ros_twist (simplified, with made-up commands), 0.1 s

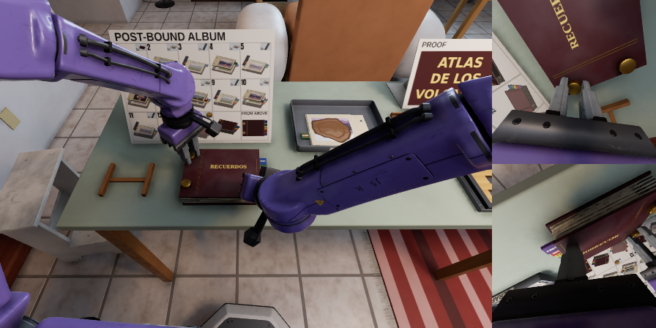R 422 10 63, 59 27 -76, -2 95 32, 0. L 504 178 61, 1 0 -100, -85 52 0, 22. Base. Head 4 53. Camera 123 5 545, 60 4 -80, 7 -100 0

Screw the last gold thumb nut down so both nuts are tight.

right_twist: {linear: {x: 0.000, y: 0.000, z: 0.000}, angular: {x: 0.00, y: 0.00, z: 0.00}}
right_gripper: {position: 0.000}
left_twist: {linear: {x: 0.000, y: 0.000, z: 0.000}, angular: {x: 0.01, y: 0.03, z: -2.07}}
left_gripper: {position: 0.013}
cmd_vel: {linear: {x: 0.000, y: 0.000}, angular: {z: 0.00}}
head: {pan: 0.00, tilt: 0.00}
